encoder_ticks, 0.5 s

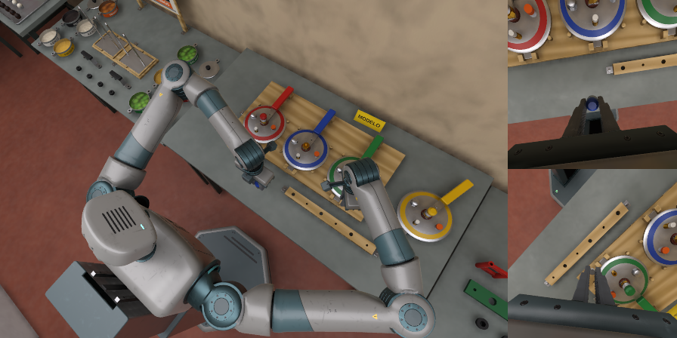R joints 93 57 -81 113 -84 101 109, 541 -330 976, -1 0 -100, 80 60 -1, 12. L joints 103 10 -93 118 -79 84 -73, 421 -49 959, -1 0 -100, -1 -100 0, 28. Torso joints 642. Base. Camera 216 -345 1961, 22 32 -92, 61 -78 -12
3102,2701,1131,3328,1095,3192,3288,12,3219,2161,992,3392,1151,3000,1214,28,642,0,0,2048

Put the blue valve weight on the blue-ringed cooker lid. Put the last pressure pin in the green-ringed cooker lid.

3091,2596,1119,3175,1053,3180,3235,0,3202,2128,984,3087,1151,3047,946,0,642,0,0,2048
